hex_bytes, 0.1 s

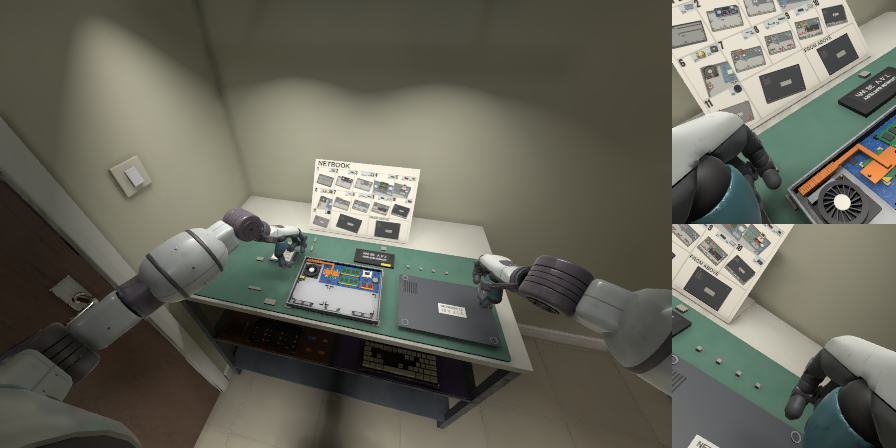R 395 580 388, 1 100 7, 22 -7 97, 16, tips 24 33 133, 26 84 136, 9 54 93. L -144 663 582, 21 97 -13, -49 -2 -87, 38, tips 22 -18 144, 22 -98 146, 8 -54 92. Base. Head 13 41. Camera 722, 0 65 76, 100 0 0

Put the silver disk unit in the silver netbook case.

800800800800800800DD68008008008008008008008008007487BD7CD80B7EE72DAE3800800800800800800800800800800800800800800
